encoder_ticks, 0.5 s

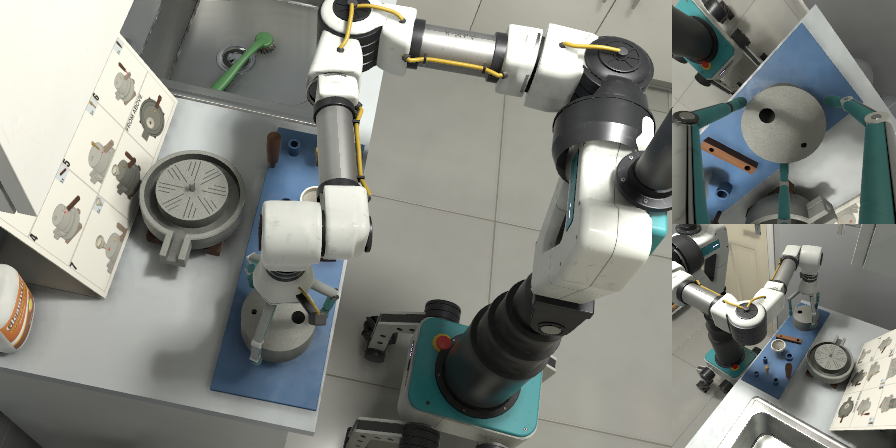R joints 92 4 -88 111 86 -93 86, 438 168 850, 0 0 -100, 94 34 0, 131, tips 0 -69 199, 64 37 200, -62 36 199. Torso joints 267. Base. Camera 369 587 1932, 2 -49 -87, -97 -23 11
3091,2097,1047,3307,3028,985,3031,131,0,-69,199,64,37,200,-62,36,199,267,0,0,2048

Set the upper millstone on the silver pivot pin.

3080,2098,1036,3306,3013,994,3029,115,0,-65,199,56,33,200,-53,30,199,267,0,0,2048
